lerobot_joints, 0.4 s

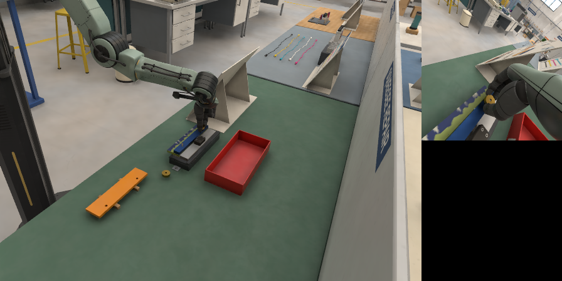R joints 42 28 60 37 -94 -98, 554 -267 74, 1 0 -100, 55 84 0, 19, tips 20 36 149, 31 75 150, 8 75 150, -14 52 67. Torso joints 825. Base. Camera 118 -1179 712, 38 72 -57, 91 -41 10
{"j1.pos": 42.1, "j2.pos": 28.4, "j3.pos": 59.8, "j4.pos": 36.9, "j5.pos": -93.5, "j6.pos": -98.3, "grip.pos": 17, "thumb_x.pos": 20.0, "thumb_y.pos": 36.2, "thumb_z.pos": 148.8, "index_x.pos": 30.6, "index_y.pos": 74.7, "index_z.pos": 149.6, "middle_x.pos": 8.3, "middle_y.pos": 74.9, "middle_z.pos": 149.6, "ring_x.pos": -13.5, "ring_y.pos": 52.1, "ring_z.pos": 67.2, "t1.pos": 825.4, "forward.pos": 0.0, "left.pos": 0.0, "turn_left.pos": 0.0}

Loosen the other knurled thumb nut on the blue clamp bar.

{"j1.pos": 38.7, "j2.pos": 41.7, "j3.pos": 36.1, "j4.pos": 29.8, "j5.pos": -99.9, "j6.pos": -125.6, "grip.pos": 4, "thumb_x.pos": 19.7, "thumb_y.pos": 46.4, "thumb_z.pos": 146.5, "index_x.pos": 30.0, "index_y.pos": 71.1, "index_z.pos": 148.6, "middle_x.pos": 8.1, "middle_y.pos": 69.4, "middle_z.pos": 147.7, "ring_x.pos": -13.5, "ring_y.pos": 52.2, "ring_z.pos": 67.3, "t1.pos": 825.4, "forward.pos": 0.1, "left.pos": 0.0, "turn_left.pos": 0.0}
